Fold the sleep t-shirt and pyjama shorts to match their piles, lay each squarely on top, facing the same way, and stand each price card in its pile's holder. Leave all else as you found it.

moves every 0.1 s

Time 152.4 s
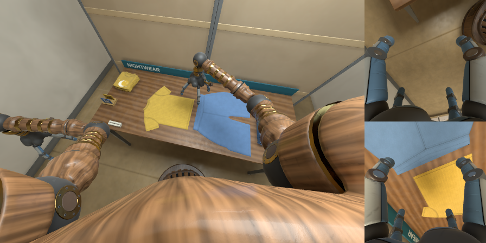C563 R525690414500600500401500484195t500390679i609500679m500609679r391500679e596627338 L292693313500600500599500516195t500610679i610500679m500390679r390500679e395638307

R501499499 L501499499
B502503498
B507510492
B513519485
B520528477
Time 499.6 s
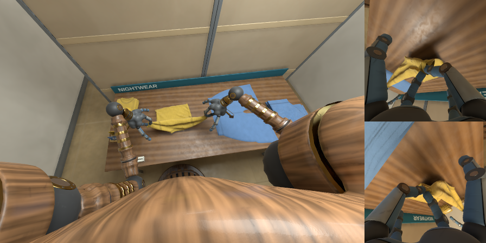C563 R547702366459591500410459483000t500488676i615500677m500505672r384500677e640630285 L436701349539591513410541488000t500508675i615500677m500489676r385500677e437673246

hold
hold
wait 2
R499499499
R498499501 L498500500 B499499500
R496499502 L496500502 B497498500
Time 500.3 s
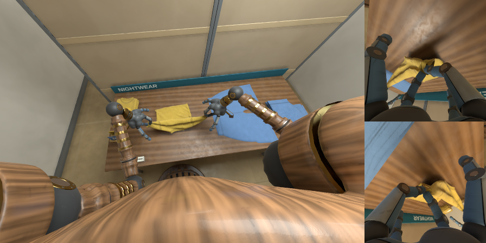C563 R547702367459591500410459483000t500488676i615500677m500505672r384500677e640630285 L436702349539591513410541488000t500508675i615500677m500489676r385500677e437673246

R495499503 L495499504 B494496500
R494499505 L494499504 B492495500
R492498506 L492499505 B491494500
R491498507 L491499508 B490493500
R490499509 L490500510 B489492501
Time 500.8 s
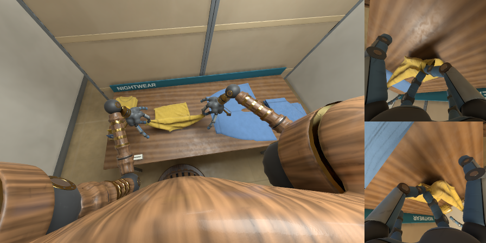C563 R543702371459591500410459483000t500488676i615500677m500505673r384500677e637630290 L432701354539591513410541488000t500508675i615500677m500489676r385500677e430672250

R490500510 L488500510 B488492501
R489499510 L488499510 B488492500
R489499509 L489499509 B488492500
R489499509 L489499509 B488492500
R490499510 L489500509 B488492500
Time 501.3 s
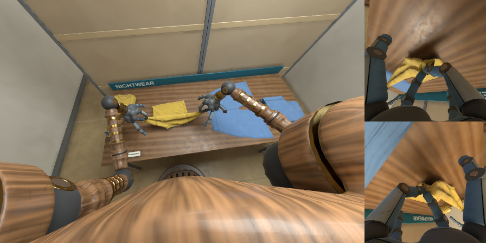C563 R537702377459591500410459483000t500488676i615500677m500505673r384500677e633631297 L426702359539591513410541488000t500508675i615500677m500489676r385500677e421671254

R490499509 L490499509 B488492500
R491499507 L491499508 B489493501
R492498506 L492499507 B491494501
R493499505 L493499505 B493495500
R495500504 L494500504e489496504 B495496500
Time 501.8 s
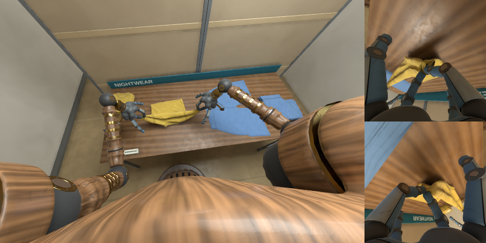C563 R533702381459591500410459483000t500488676i615500677m500505673r384500677e630632303 L422701364540591513410541488000t500508675i615500677m500489676r385500677e415669258

R497499502 L496500502 B497498500
R497498500
R498499499
R499499499 L499499499
L499499499500501500500
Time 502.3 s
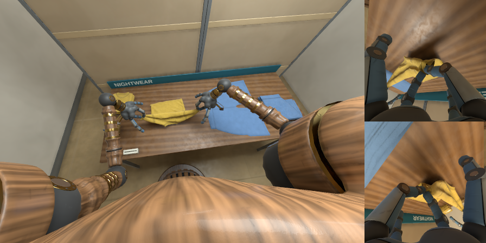C563 R533702382459591500410459483000t500488676i615500677m500505673r384500677e630632303 L422702364540591513410541488000t500508675i615500677m500489676r385500677e414669258

hold
hold
hold
R500499498 L499500498
R500500497499500500500 L498500496499500500500
R500500495498500500500 L498501494498500500500
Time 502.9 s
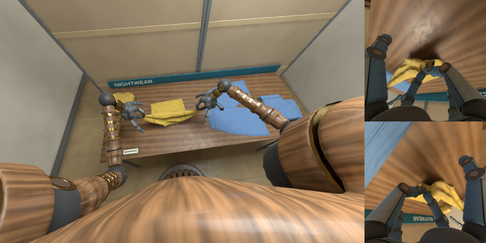C563 R533702381459591499410459483000t500488676i615500677m500505673r384500677e630632303 L422702363540591511409541488000t500508675i615500677m500489676r385500677e414669258

R501501494497500499500 L498501493497500499500
R502501492496500499500 L498502492496500499500
R502501491496500499500 L497502491496500500500
R502502491495500499500 L498502491496500500500
R502502492495500499500 L498502491495500499500
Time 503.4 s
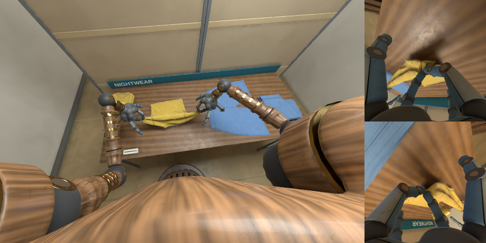C563 R534703377460591492410459487000t500488676i615500677m500505673r384500677e630631303 L421703359540591505410541485000t500508675i615500677m500489676r385500677e413669258

R502502493496500500500 L498502492496500499500
R501501494497500500500 L498502493497500499500
R501500494498500499500 L498501494497500500500
R500500496 L498500495
R500500497499499500500
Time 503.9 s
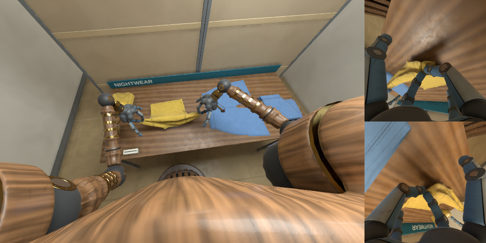C563 R535704375461591488409460488000t500488676i615500677m500505673r384500677e630631304 L420704356541591500410540483000t500508675i615500677m500489676r385500677e413668258

L500500498
hold
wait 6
R500499498 L499500497
R500500496 L499501495
R501501493499501500500 L500501493499500499500
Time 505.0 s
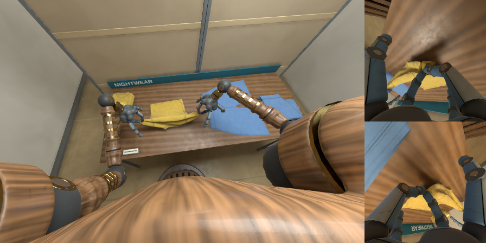C563 R535704374461591487409459488000t500488676i615500677m500505673r384500677e630631303 L420705355541591500410540483000t500508675i615500677m500489676r385500677e414669257

R502501491 L500501492
R503501490499500499500 L500502490499500500500e497500495
R503502488498499499500 L500502487498500500500e492500492
R504503487 L499503486498500500500e491500491
R504503486498500500500 L500503486498500499500e491499491
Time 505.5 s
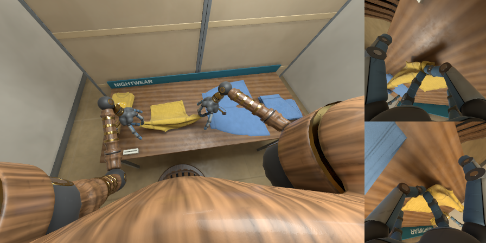C563 R537706368461591485409460489000t500488676i615500677m500505673r384500677e632632300 L420706350541591498410540482000t500508675i615500677m500489676r385500677e413669253

R503503486498500500500 L500503486498500499500e491499491
R503502488498500499500 L500503486498500500500e491499492
R503502490498500499500 L500502488498500500500e492499493
R502501492 L499502491e493498495
R502501493499500500500 L499502493499501499500e493498497
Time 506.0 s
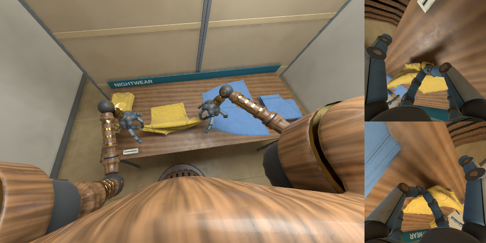C563 R539708363462591482409460491000t500488676i615500677m500505673r384500677e633632296 L421708344542591495411540480000t500508675i615500677m500489676r385500677e411670248

R502501495 L500501494e494499499
R500500497 L500500496499500500500
R499499498
hold
R500499499
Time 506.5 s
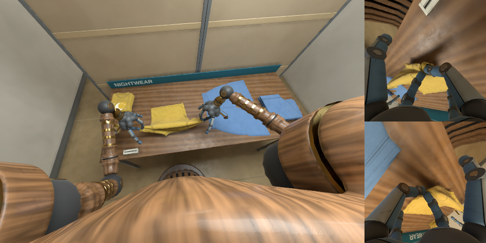C563 R539708361462591481409460491000t500488676i615500677m500505673r384500677e633633296 L421708343542590494411540480000t500508675i615500677m500489676r385500677e410669248

hold
hold
hold
hold
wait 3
R500501499 L499502499
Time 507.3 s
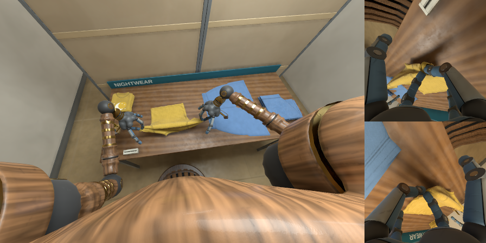C563 R539708361462591481409460491000t500488676i615500677m500505673r384500677e633632296 L421708343542590494411540480000t500508675i615500677m500489676r385500677e410669248

R500504499 L499504499501500500500e494498498
R499505499 L500505499e492498496
R499506499501500500500 L499506498501500500500e492498497
R499507499 L499507499e492498497
R500508500502500500500 L499508500501500500500e492498497
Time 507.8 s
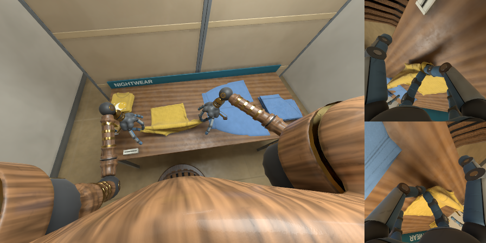C563 R539712362462591482409460491000t500488676i615500677m500505673r384500677e633634295 L421712343542591495411540481000t500508675i615500677m500489676r385500677e408669246

R500509501 L499509500502500500500e493498497
R500509501502500500500 L499510501e493498497
R499510503502500500500 L499511503502500501500e495499499
R498511505502500500500 L498511505502500501500
R497510509502500499500 L498510508502500501500
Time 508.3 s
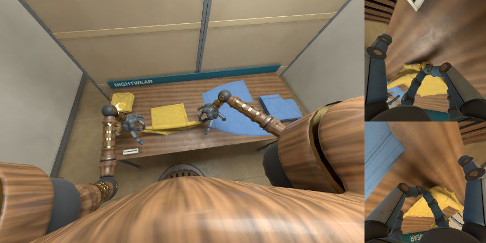C563 R539718364462591485409460489000t500488676i615500677m500505673r384500677e631636295 L420718346541591497410540482000t500508675i615500677m500489676r385500677e405668245

R498509512502500499500 L498510511502500501500
R498510511503500499500 L498510512502500501500
R498511510503501499500 L498511510502499502500
R498512507503501499500 L498512507503499502500
R499512505503500499500 L498512505503500501500
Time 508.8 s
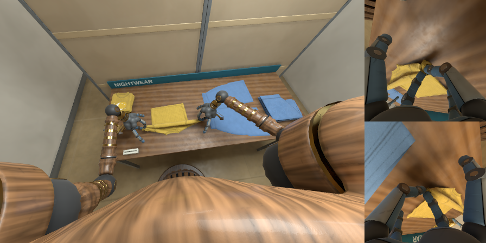C563 R538725370463592489408462488000t500488676i615500677m500505673r384500677e627638297 L419725351539592501409539484000t500508675i615500677m500489676r385500677e403667247

R499511503503500499500 L499512503503500502500
R499511501503500499500 L499511500
R500509498502500499500 L500509498502500502500
R501507496502500499500 L501508496502500502500
R501506495502500498500 L501506495502500502500
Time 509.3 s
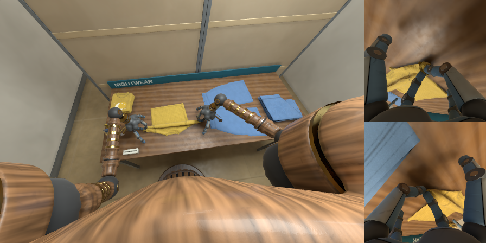C563 R538730370465593493408464486000t500488676i615500677m500505673r384500677e626639296 L419731352536593504408536485000t500508675i615500677m500489676r385500677e406669245

R500505495502500498500 L501504495501500502500
R500503495502500499500 L501504495501500502500
R500503495 L500504495
hold
hold
hold
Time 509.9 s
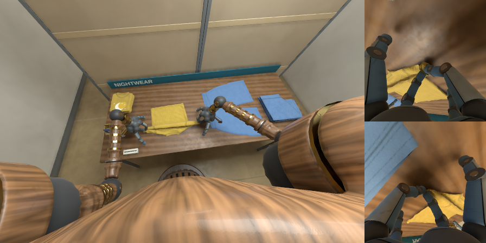C563 R538732369466594495407466485000t500488676i615500677m500505673r384500677e626640294 L419732350534594505407534485000t500508675i615500677m500489676r385500677e410670243

hold
R500500498500500499500 L500500497
R500501496 L500502495500500501500
R500503495501500498500 L501503494500500502500e496499497
R500504494501500498500 L501503494500500502500e491498496
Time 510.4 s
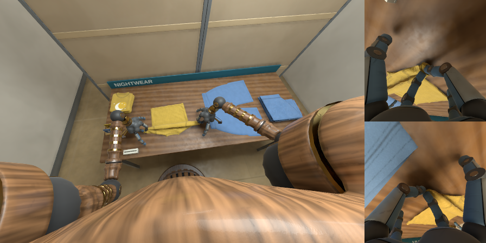C563 R538734368468595495407468485000t500488676i615500677m500505673r384500677e626640294 L420733349532595505407532485000t500508675i615500677m500489676r385500677e409670242

R500503494500500498500 L500503495500500502500e489497496
R500502496 L500503496e489497498
hold
L500500498
hold
